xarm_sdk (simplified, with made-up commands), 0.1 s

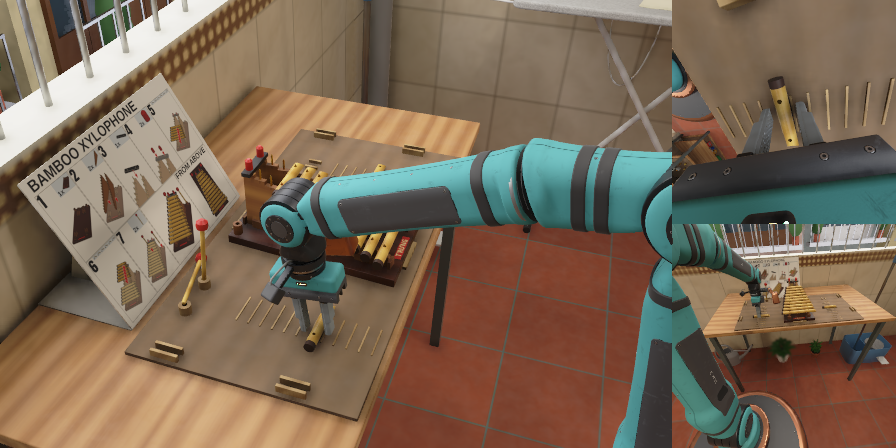R 570 -212 810, -14 3 -99, 97 -20 -14, 32. Camera 432 609 1646, 10 -79 -60, -99 -13 0
arm.set_servo_cartesian([570.1, -211.8, 809.6, -172.0, 0.1, 78.1])
arm.set_gripper_position(248)

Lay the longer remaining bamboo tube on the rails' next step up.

arm.set_servo_cartesian([569.8, -211.6, 806.7, -172.0, 0.1, 78.1])
